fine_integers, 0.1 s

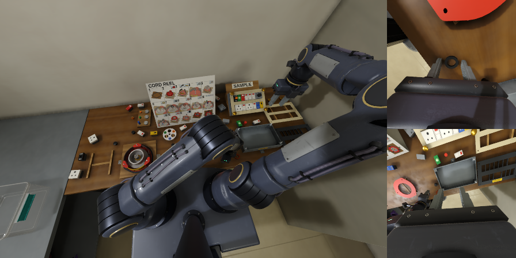R 381 -469 1117, 0 0 -100, -17 -98 0, 40. L 250 -239 813, 0 0 -100, 87 -50 0, 48. Base. Camera 38 -14 1588, 49 -8 -87, -16 -99 0
38118,-46927,111694,-31257,2735,75,3985,25020,-23851,81280,27207,15700,-49,4785,0,0,0

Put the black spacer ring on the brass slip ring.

38111,-46956,111685,-31255,2735,75,3985,25013,-23836,81296,27172,15680,52,2785,2,-2,1
